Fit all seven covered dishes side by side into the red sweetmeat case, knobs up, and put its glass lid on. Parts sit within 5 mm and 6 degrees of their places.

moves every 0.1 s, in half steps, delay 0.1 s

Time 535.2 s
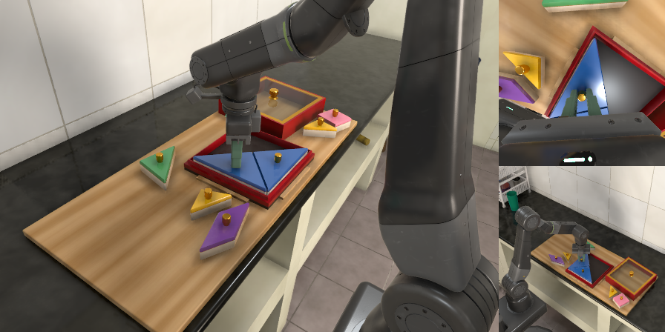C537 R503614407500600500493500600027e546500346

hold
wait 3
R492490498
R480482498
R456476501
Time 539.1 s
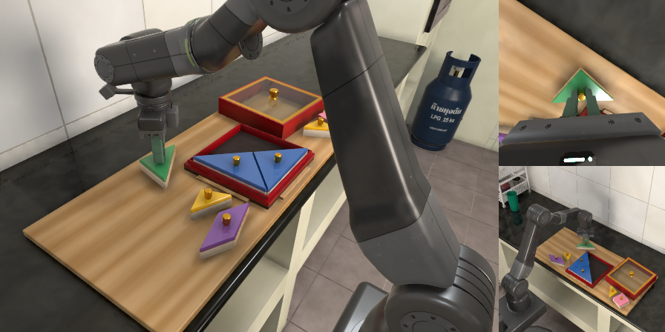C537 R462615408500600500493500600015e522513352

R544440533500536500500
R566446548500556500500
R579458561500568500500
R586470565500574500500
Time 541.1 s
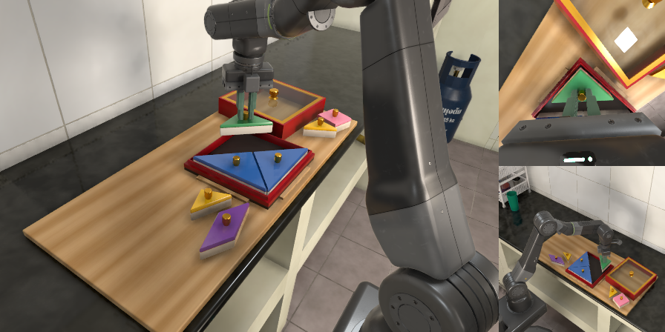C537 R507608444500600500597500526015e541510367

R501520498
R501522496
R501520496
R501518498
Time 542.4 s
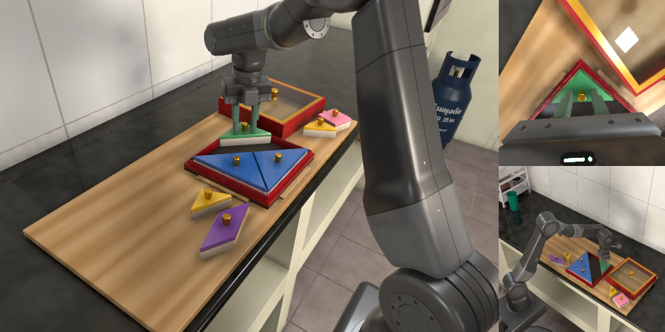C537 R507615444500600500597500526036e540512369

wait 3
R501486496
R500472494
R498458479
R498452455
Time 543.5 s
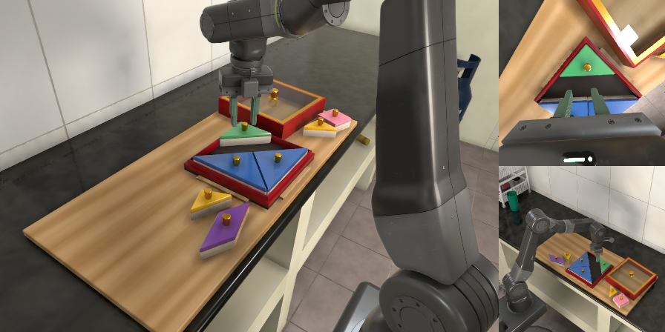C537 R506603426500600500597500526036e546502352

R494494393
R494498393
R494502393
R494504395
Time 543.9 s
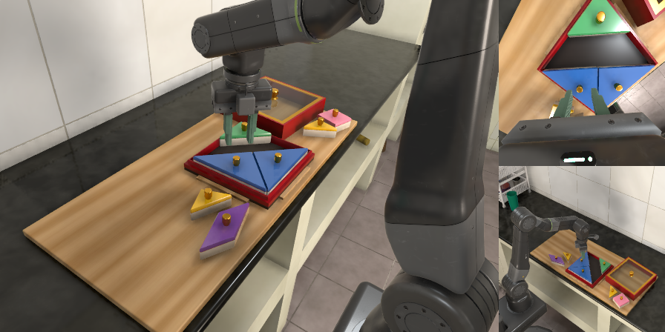C537 R504602403500600500597500526036e553496337

R495508396
R495510396
R495514398
R493518403
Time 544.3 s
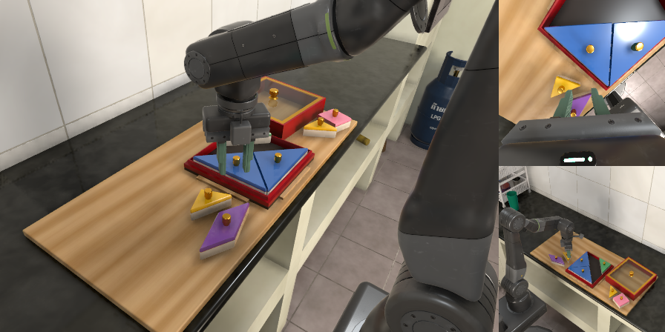C537 R503604383500600501597499526036e558494329

R494522420
R495522442
R498518466
R500512485
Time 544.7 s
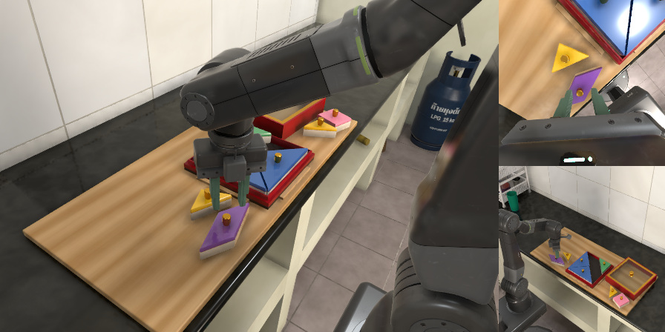C537 R502609365500600501597499526036e562493324

R499506496
hold
hold
hold
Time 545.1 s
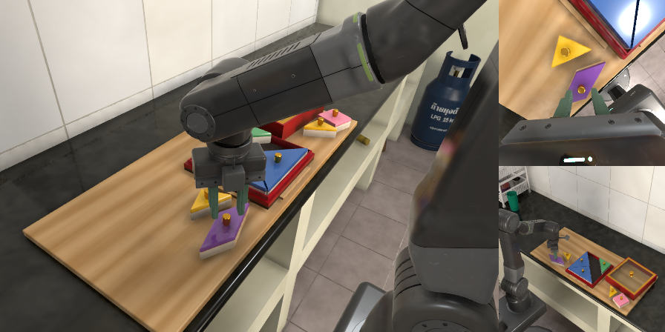C537 R501610363500600500597500526036e561493324

hold
hold
R501500503
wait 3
R500510500
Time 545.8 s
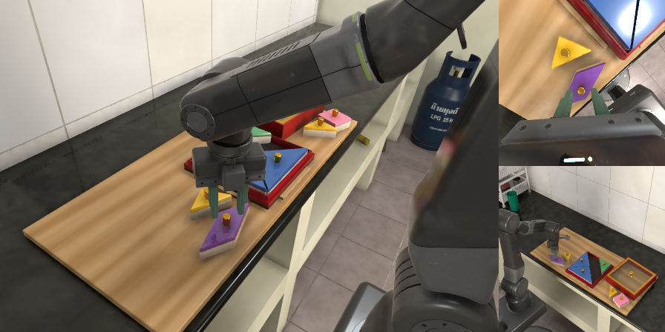C537 R501610364500600500597500526036e561493324

R500520500
R500524500
R500524500
R500518500
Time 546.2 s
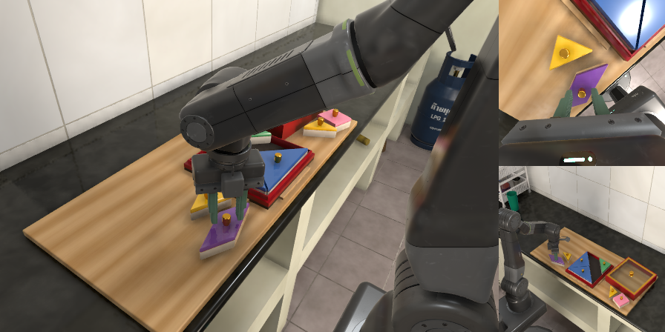C537 R501615364500600500597500526036e557494325

R500510500
hold
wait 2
R503498499500500500464
hold
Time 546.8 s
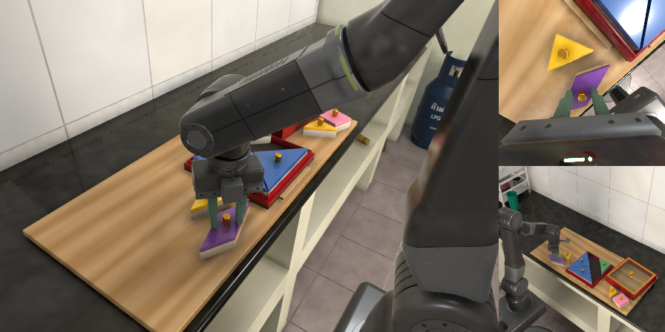C537 R501617364500600500597500526036e556494326

hold
R500500500
hold
hold
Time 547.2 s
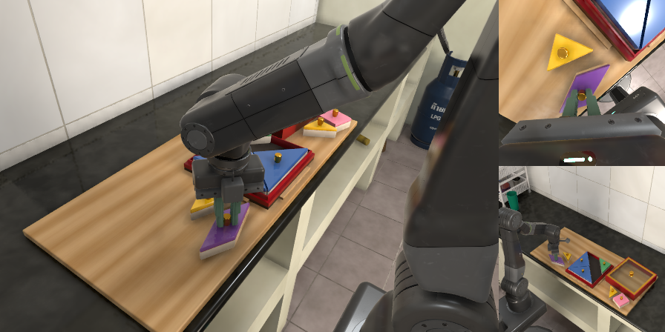C537 R501617364500600500597500526015e556494326

R500494500
R500482500
R501460503
R501438509
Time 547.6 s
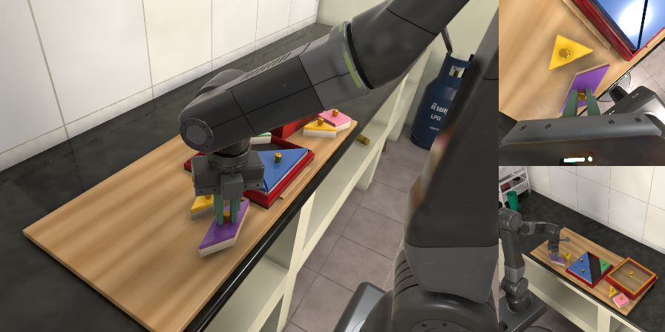C537 R501614364500600500597500526015e558494325

R497428529500504500500
R493430556500508500500
R488446582500512500500
R488464597500514500500
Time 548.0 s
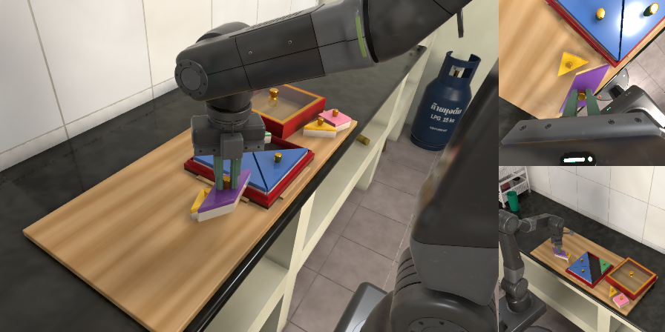C537 R500598375500600500598500521015e562493325

R486480603502514501500
R487490605502514501500
R487498605500514500500
R486506605500514500500
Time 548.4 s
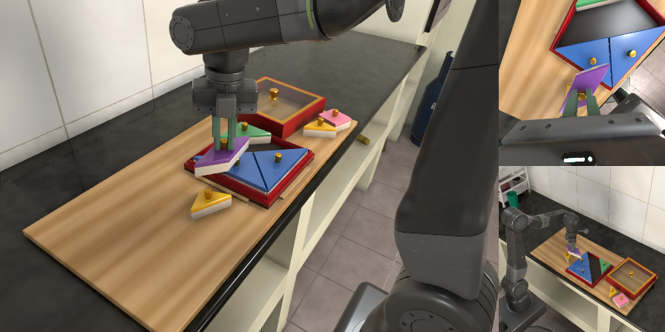C537 R497595396500600499599500511015e555495333

R487514601503514499500
R487524599502514501500
R490530585502512501500
R493536563502508501500
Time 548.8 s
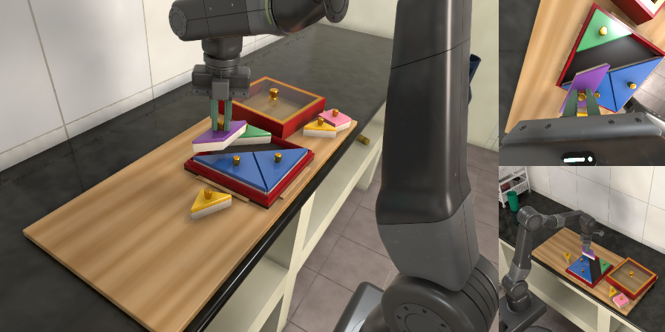C537 R494600420500600499600500500015e542503351

R497532535502506501500
R500520513
R499508502
R501504498
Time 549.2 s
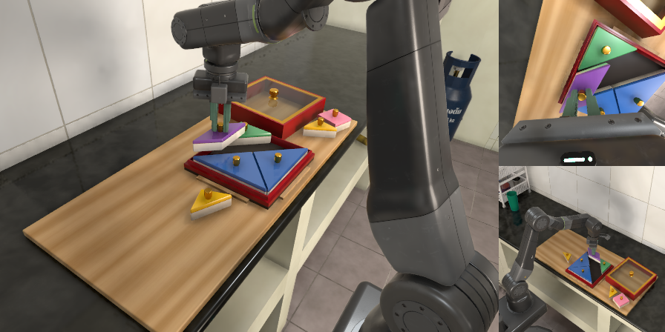C537 R493606426500600500600500497015e539506356

hold
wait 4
R501496496
hold
hold
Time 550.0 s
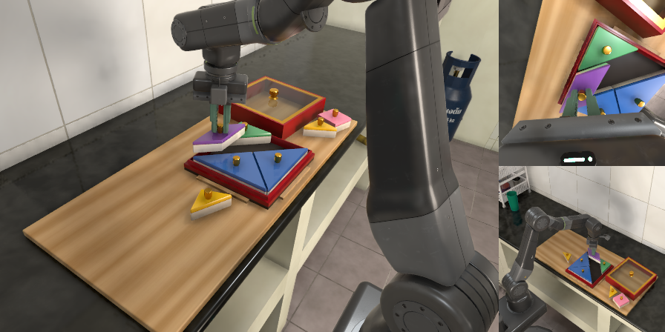C537 R493606425500600500600500497015e539506356

hold
R501502496
R501506496
R501512496
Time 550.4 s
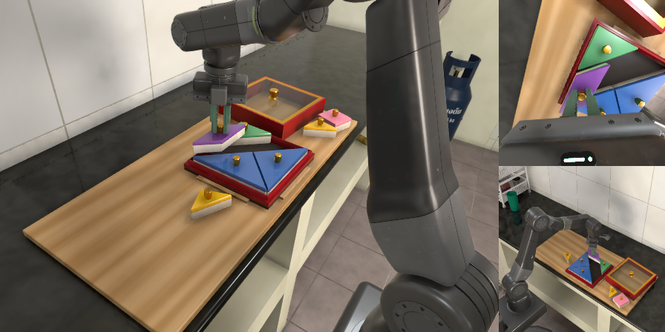C537 R493607425500600500600500497015e538506356

R501516496
R501520498
R501522498
R501522498
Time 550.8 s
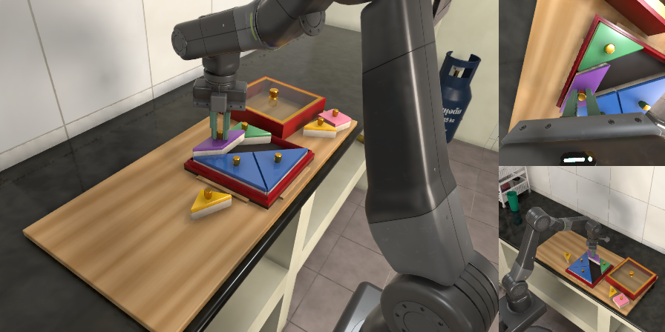C537 R493611425500600500600500497015e537506357

R501518498
R501512498
R503506499
hold
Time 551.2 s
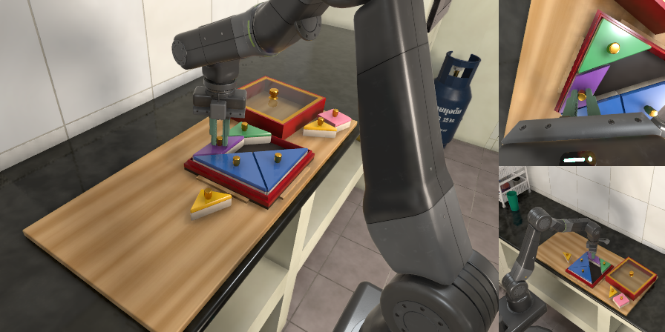C537 R493615425500600500600500497015e536508358

hold
R501500498
hold
R501500498500500500521
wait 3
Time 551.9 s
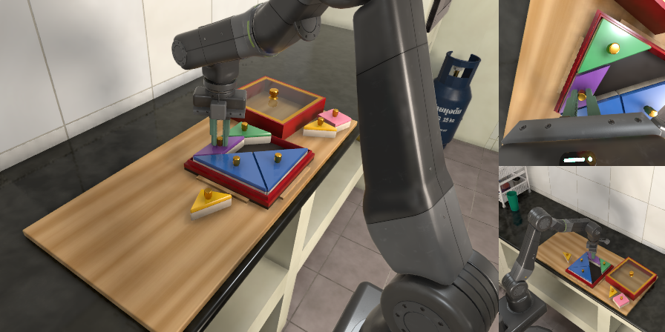C537 R493615425500600500600500497025e536508359

hold
hold
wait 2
R501484498
R504470499
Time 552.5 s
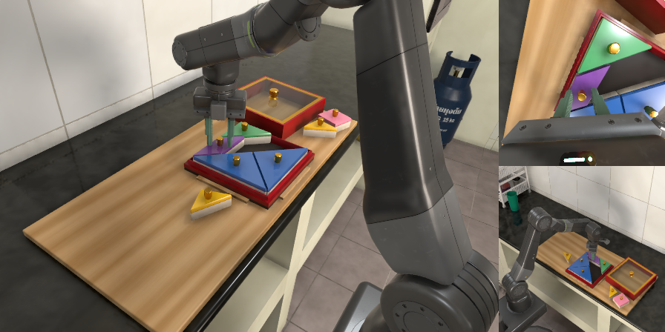C537 R493615425500600500600500497036e536508358

R523456507500506500500
R544452520500514500500
R568458536500520500500
R586470546500526500500
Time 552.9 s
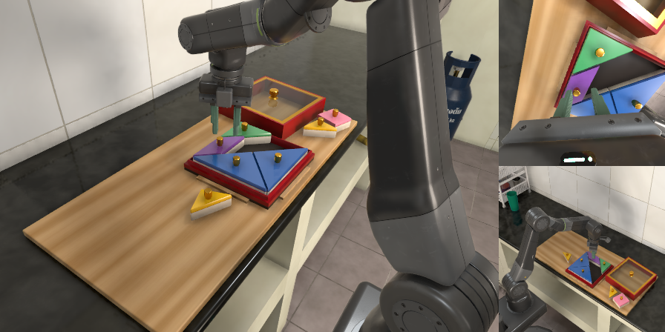C537 R500605428500600500600500490036e542505357

R595482551500530500500
R597492550500530500500
R597498550500530500500
R597502550501530498500
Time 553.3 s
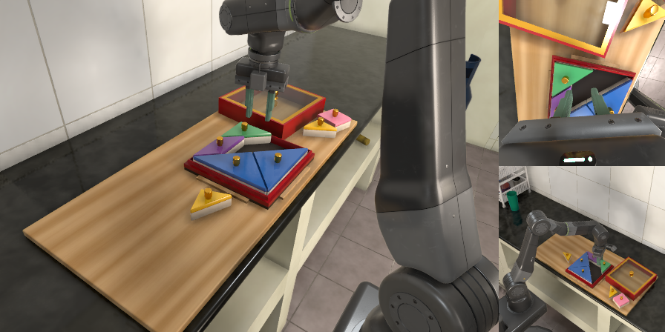C537 R520602440499600499595500468036e550504362

R597506550501530498500
R597510550503530499500
R596514549503530499500
R590518548500528500500
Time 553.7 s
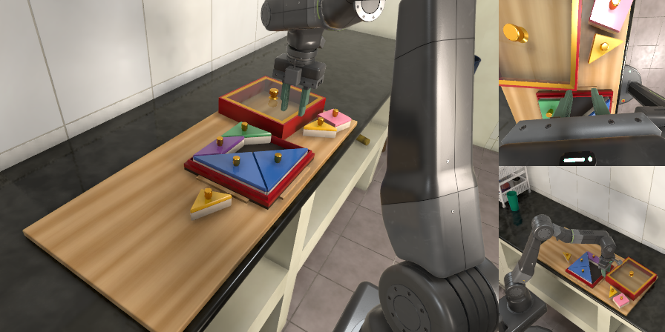C537 R542604451500600500585500447036e557507370

R576522539500522500500
R559522527501518498500
R533518515501510498500
R513512504500504500500
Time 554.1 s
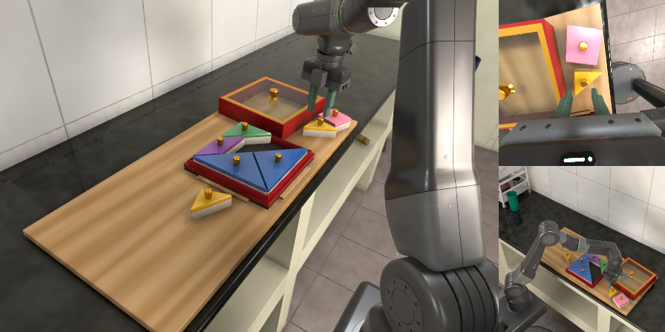C537 R557609460500600500575500434036e561510377

R503506499
hold
hold
hold
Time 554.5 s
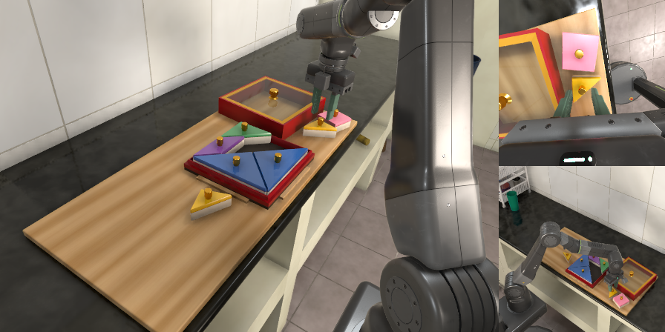C537 R558611460500600499575500434036e561511377

R501508496
R501518496
R501522496
R501522498
R501514498502500501500
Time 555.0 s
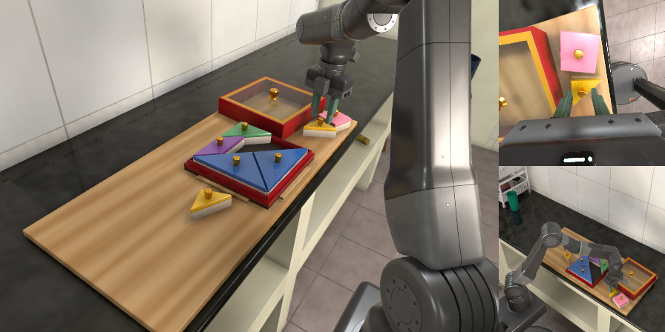C537 R558614460500600499575500434036e561511379

R499506497
hold
R501500496
hold
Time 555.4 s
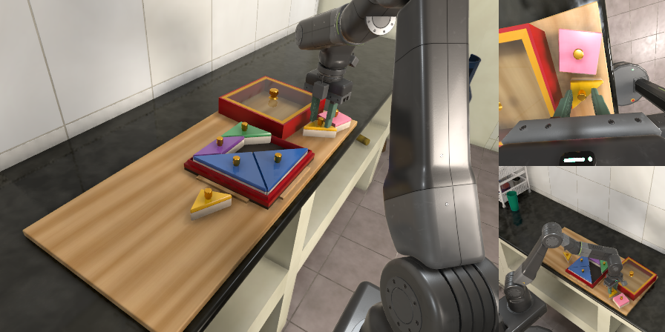C537 R558617460500600500575500434036e561512379

hold
R499498497501500498464
hold
hold
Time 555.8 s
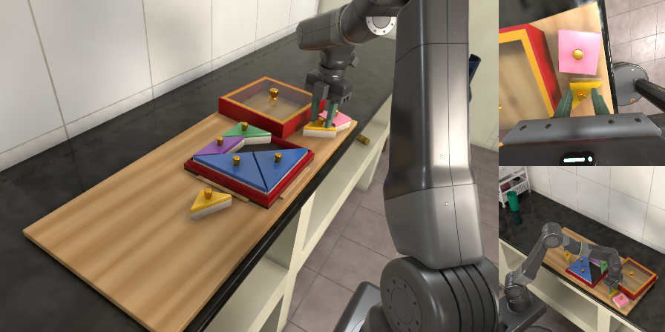C537 R558617460500600500575500434036e560512379

hold
hold
hold
R501496496500498500500
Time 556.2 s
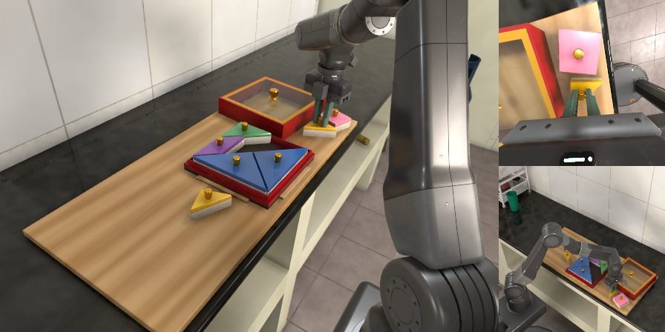C537 R558617460500600500575500434014e560512379

R498490493500490500500
R495482490500480500500
R487474481500460500500
R481468475500440500500
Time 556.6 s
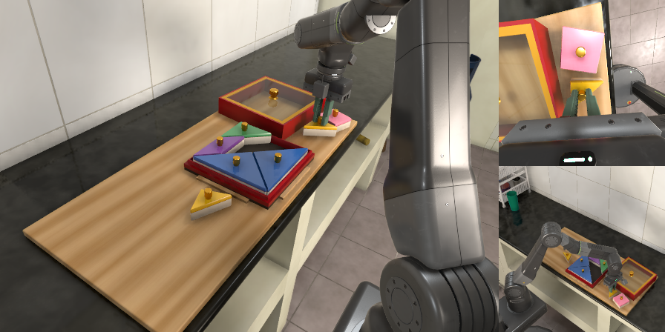C537 R557614459501600500582500443014e560510377

R476466469500428500500
R476468469500424500500
R477474467500422500500
R477476467500422500500
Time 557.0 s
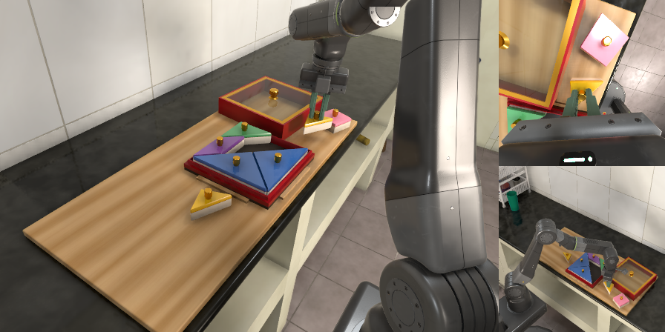C537 R552608454500600500599500487014e559507371

R474476469500422500500
R474476469498422499500
R477478467498422499500
R477482467500422500500
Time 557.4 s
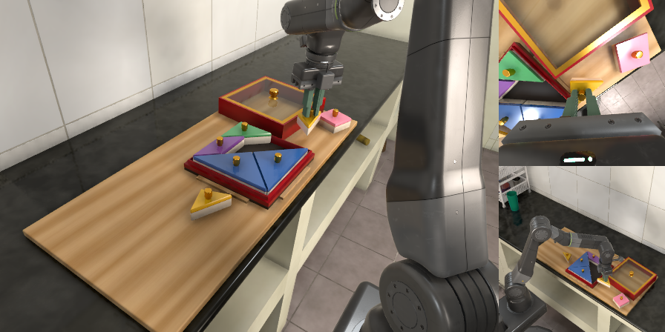C537 R546603446501600500585500552014e559503363

R475484467500422500500
R474486469500422500500
R477490467500422500500
R475492467499420502500
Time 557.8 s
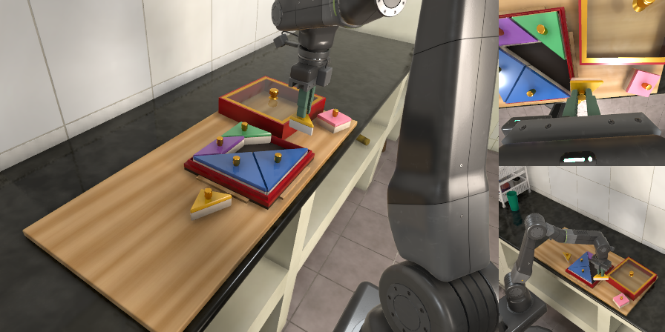C537 R541600441501600500548500588014e558501359

R474500469500420500500
R476508469500426500500
R483518476500440500500
R487526481500458500500
